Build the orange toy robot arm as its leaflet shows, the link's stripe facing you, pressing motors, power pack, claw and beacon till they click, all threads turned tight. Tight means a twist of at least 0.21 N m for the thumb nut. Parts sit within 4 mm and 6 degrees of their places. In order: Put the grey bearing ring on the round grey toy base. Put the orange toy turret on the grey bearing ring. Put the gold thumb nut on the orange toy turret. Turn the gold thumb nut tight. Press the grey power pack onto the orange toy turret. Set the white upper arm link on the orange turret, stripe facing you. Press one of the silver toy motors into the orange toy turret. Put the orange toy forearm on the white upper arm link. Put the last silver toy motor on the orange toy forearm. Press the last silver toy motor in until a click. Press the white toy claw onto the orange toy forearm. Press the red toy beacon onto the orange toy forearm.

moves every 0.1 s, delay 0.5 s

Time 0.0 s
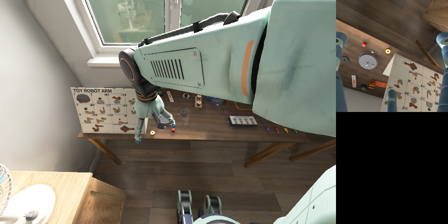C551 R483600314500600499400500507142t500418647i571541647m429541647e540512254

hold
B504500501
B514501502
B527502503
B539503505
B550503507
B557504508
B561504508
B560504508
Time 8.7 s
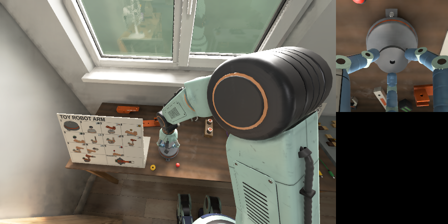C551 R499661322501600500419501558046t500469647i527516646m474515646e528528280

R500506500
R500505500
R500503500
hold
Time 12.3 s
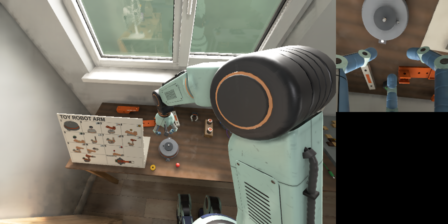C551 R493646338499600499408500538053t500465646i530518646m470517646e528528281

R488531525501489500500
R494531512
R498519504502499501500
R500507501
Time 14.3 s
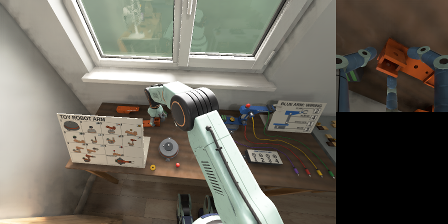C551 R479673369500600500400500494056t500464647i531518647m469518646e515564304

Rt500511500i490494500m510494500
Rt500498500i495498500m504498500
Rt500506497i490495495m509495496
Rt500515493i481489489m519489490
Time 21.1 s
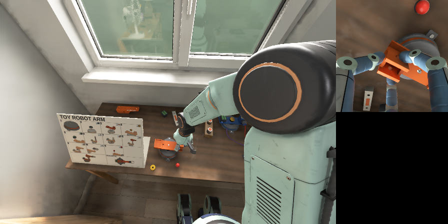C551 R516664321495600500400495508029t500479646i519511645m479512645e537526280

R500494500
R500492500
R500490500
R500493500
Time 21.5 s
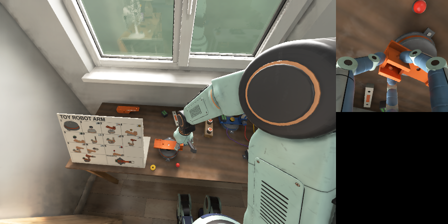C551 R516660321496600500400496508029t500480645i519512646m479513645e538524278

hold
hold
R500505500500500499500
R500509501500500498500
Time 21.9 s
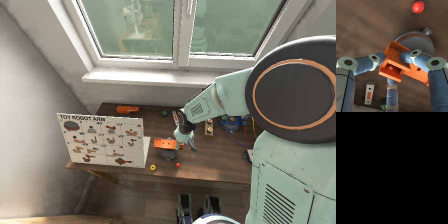C551 R516657320496600500400496508029t500480645i520512646m479513645e539522276

R500509501500500498500t500513493i471490484m529490484
R500507500
R500506500
R499505500t500513494i471491484m528490485
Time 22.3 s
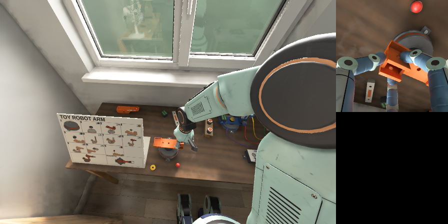C551 R516655320496600500400496508029t500480645i520512646m479513645e539521274

hold
hold
hold
R500503500
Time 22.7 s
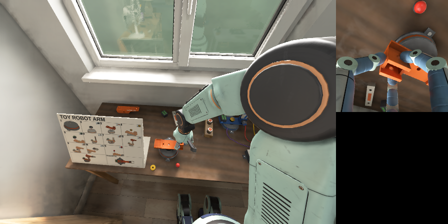C551 R516659321498600500400498508029t500481645i520512646m479514645e538523277

R500506500
R500506500
R500504500
R500504500
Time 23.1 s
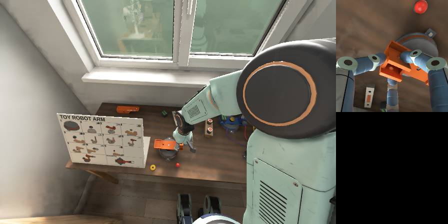C551 R516660321498600500400498508029t500481645i520512646m479514646e537524278

R500504500
R500503500
Rt500512495
hold
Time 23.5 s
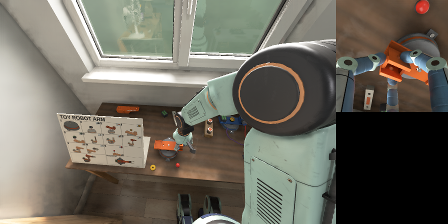C551 R516662321498600500400498508029t500481645i520512646m479514646e537525279

hold
Rt500506498i485495494m515495494
Rt500500499i499500500m501500500
Rt500498500i502501500m498501500
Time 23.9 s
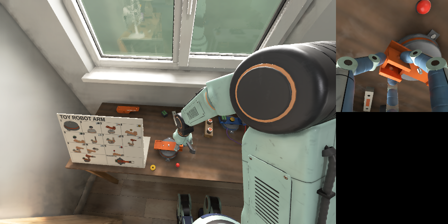C551 R516664321498600500400498508029t500481645i520512646m479514646e536526281

Rt500496500i503502500m497502500
Rt500490500i507504500m494504500
Rt500490501i508504500m492504500
Ri505502500m496501500
Rt500497501m499499500
R500498500
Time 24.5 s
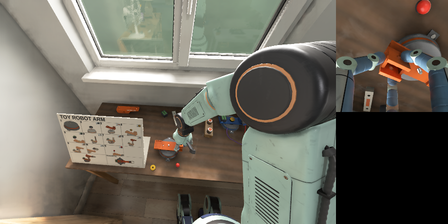C551 R516664321498600500400498508033t500479645i521513647m477514646e536526281

R501488500t500499500
R500476500
R497469497500501500500
R492470494500502500500t500504500i496498500m503498500
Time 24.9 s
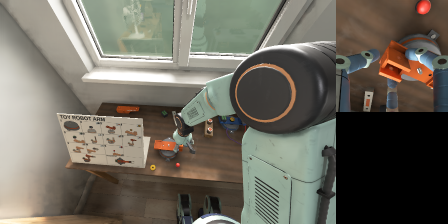C551 R516664321498600500400498508050t500469646i529517646m470518646e536526281

R481482486500505500500
R469495479499508499500t500501500i499500500m500500501
R462504474499509499500t500505498i493496497m507496498
R458509472499510500500t500501500i499500500m502499500
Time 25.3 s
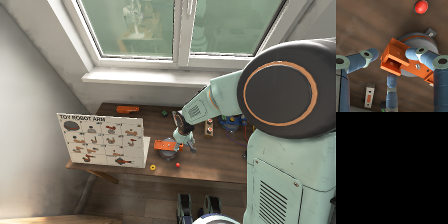C551 R516659321498600500400498508050t500467646i529516646m471516646e538523277

R457510471499511501500t500504499i495497498m505497498
R457511471500511500500t500498501i502501501m499501501
R458514471500510500500i502501501
R461518474499509501500
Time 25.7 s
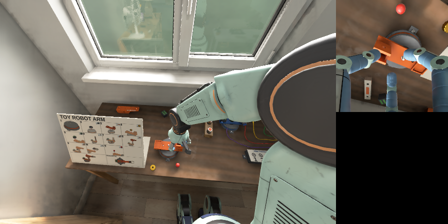C551 R508651315499600501401499516044t500471646i526515646m473515646e537519270

R473525482499507501500
R487528491
R496518497500501501500
hold
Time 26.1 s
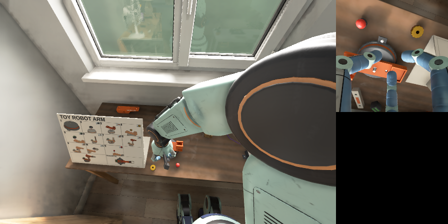C551 R490655302500600500405500531037t500473646i522513645m477513645e527521269

hold
hold
R500509500
R500518501
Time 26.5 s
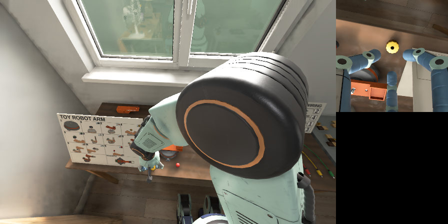C551 R478665294500600500409500541041t500471646i525514646m476514646e516527272

R501520501499501500500
R501519501
R500517501
R500516500
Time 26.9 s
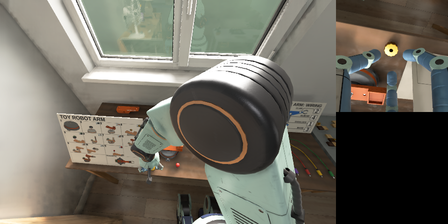C551 R477666294500600500409500541041t500471646i525514646m476514646e515527272

R500509500
hold
R500500500
Rt500505500i496497500m505497500
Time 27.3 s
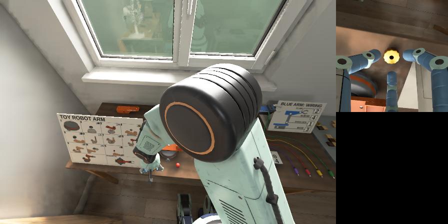C551 R478673294500600499409500542041t500471646i525514646m476514646e511533277

Rt500511500i490494500m510494500
Rt500511500i490494500m510494500
Rt500502499i496498499m504498499
Rt500504497i493496496m507496496
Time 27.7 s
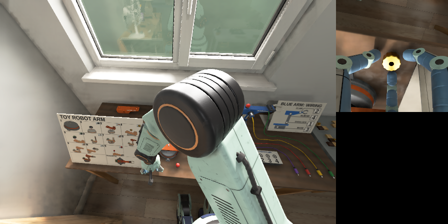C551 R478678294499600499409500542041t500471646i525514646m476514646e509536279

Rt500510495i487493492m513493492
Rt500512495i486492492m514492492
hold
hold
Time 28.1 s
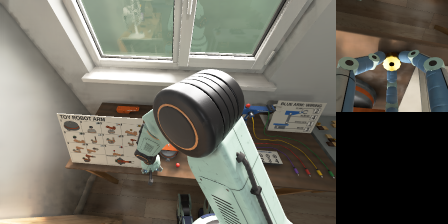C551 R478678294499600499409500542025t500479647i518511647m482510647e509536279

R501489500
R502477502500501500500
R508469510500503500500
R515467518500505499500
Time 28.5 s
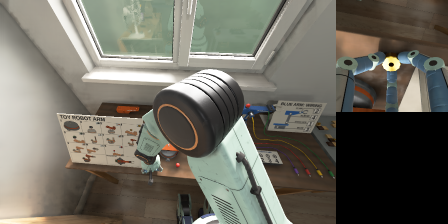C551 R478678294499600499409500542023t500480646i517510645m484509646e509536279

R520472526500507499500
R523479531500509500500
R525482533499510500500
R526483533499510499500
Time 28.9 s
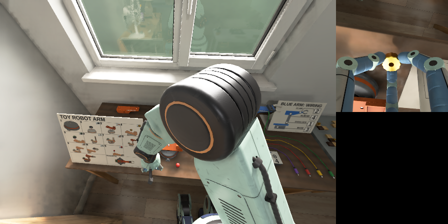C551 R479672295499600499410500543023t500480646i517510645m484509646e512532277

R526487532500510499500
R524494531500510499500
R517507521500506499500
R508518510500503499500
